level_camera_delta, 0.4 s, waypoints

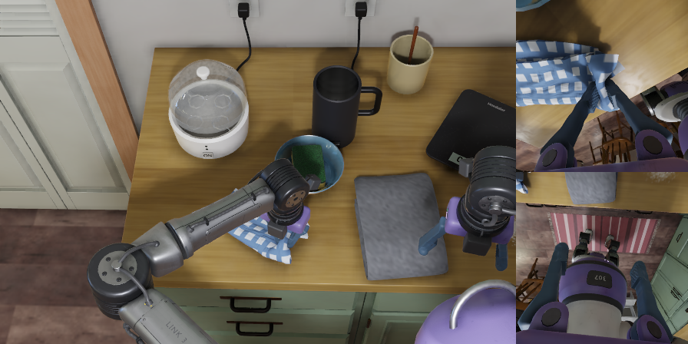R 267 926 425, 0 100 0, 97 0 -25, 100. L -4 1183 582, 0 100 0, 90 0 -44, 4. Camera 1228, -4 85 53, 100 5 0

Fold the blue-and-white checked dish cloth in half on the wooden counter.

R500500500 L547502502500465500496
